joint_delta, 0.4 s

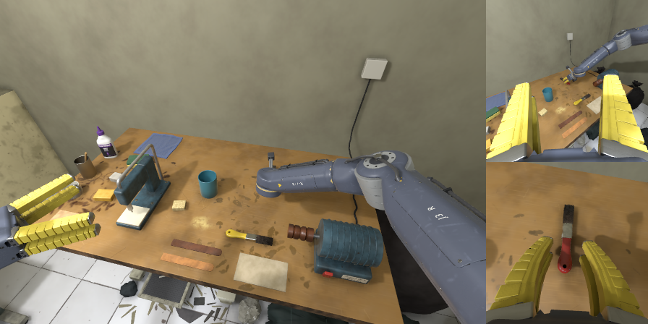R joints 76 8 -121 63 -164 59 89, 810 -71 40, 72 -10 -68, -13 -99 0, 50. L joints -8 25 46 144 -107 87 -48, 378 326 394, 72 -69 -7, -69 -72 5, 110. Camera 104 5 744, 76 5 -65, 6 -100 0

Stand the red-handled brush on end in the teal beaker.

R477483494444510462506499
